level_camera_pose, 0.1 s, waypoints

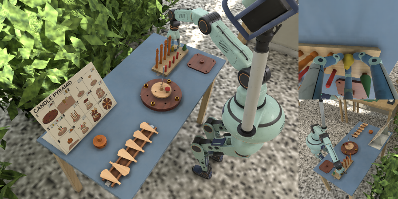R 177 1143 1465, -1 99 -17, 89 8 45, 29, tips 0 -22 147, 19 11 147, -20 11 147. Base. Camera 1186, 1 76 65, 100 -1 0
R544786616499599483589508545029t500500500i500500500m500500500 B500500500

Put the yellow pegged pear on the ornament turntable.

R544786616499599483589508545014t500502500i495497497m504498498
